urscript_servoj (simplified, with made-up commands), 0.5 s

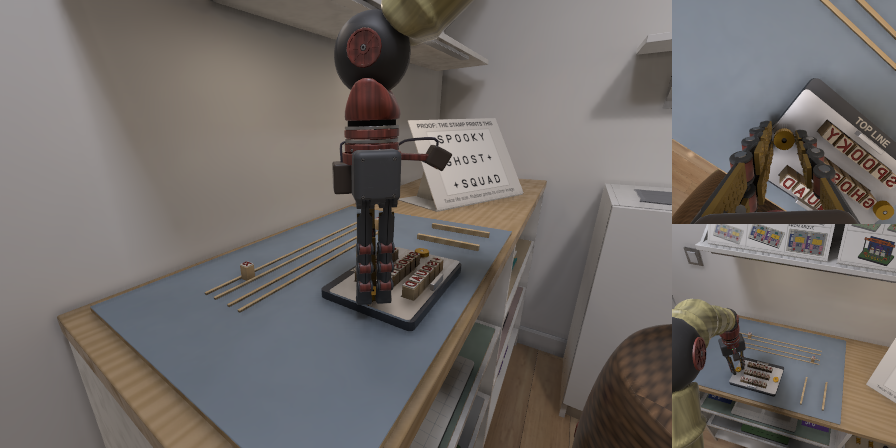R joints -42 -5 30 105 -1 50 -21, 375 305 54, 0 -1 -100, 89 -45 1, 28. Torso joints 91. Camera 68 533 261, 83 -47 -31, -50 -86 -3
servoj([-0.7283, -0.0823, 0.5252, 1.8323, -0.0098, 0.8658, -0.3678])
rq_move(201)
set_torso([0.091])

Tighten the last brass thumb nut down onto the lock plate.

servoj([-0.7285, -0.0827, 0.5254, 1.8360, -0.0090, 0.8580, -1.4416])
rq_move(226)
